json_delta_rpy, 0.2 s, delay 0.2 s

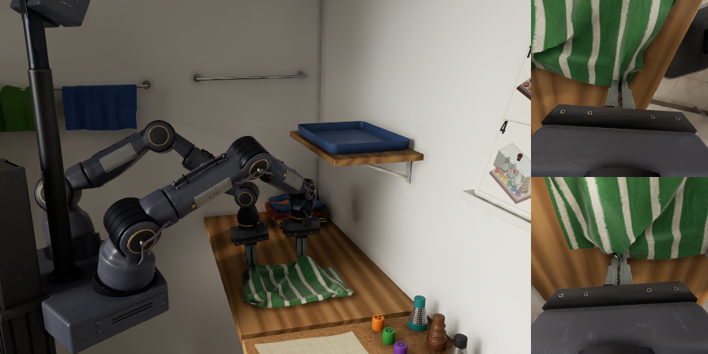R 628 -257 52, 0 0 -100, -84 55 0, 3. L 484 -173 48, 3 -2 -100, -90 42 -4, 4. Base. Camera -507 -1202 729, 69 67 -27, 69 -72 -1

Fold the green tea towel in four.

{"right": {"position": {"x": -4.4, "y": -6.6, "z": 7.0}, "rotation": {"roll": -0.6, "pitch": -0.7, "yaw": 0.0}, "grip": 0.01}, "left": {"position": {"x": -3.9, "y": -5.8, "z": 7.6}, "rotation": {"roll": -0.9, "pitch": -1.0, "yaw": -0.5}, "grip": 0.02}}
